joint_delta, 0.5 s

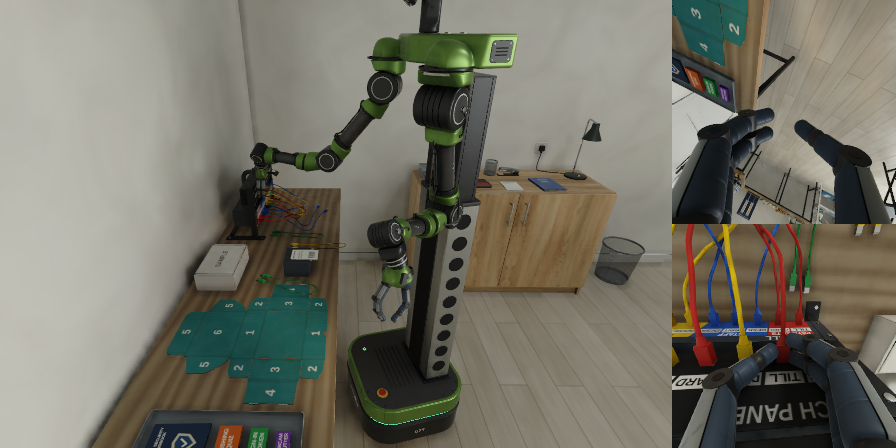R joints 32 31 64 -31 -77 -110, 574 -578 981, 10 6 -99, 14 99 7, 8, tips 0 -14 145, 12 10 147, -12 11 147. L joints 33 -23 128 -28 -111 -35, 280 427 992, 33 34 -88, -94 6 -33, 22, tips 0 20 146, 12 -19 147, -12 -19 147. Torso joints 776. Base. Camera 608 1174 1706, -21 -86 -46, -97 23 -1

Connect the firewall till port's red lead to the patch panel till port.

R500497505501502502516t500492500i500510500m500510500 L501500501500500500499t500500500i500500500m500500500
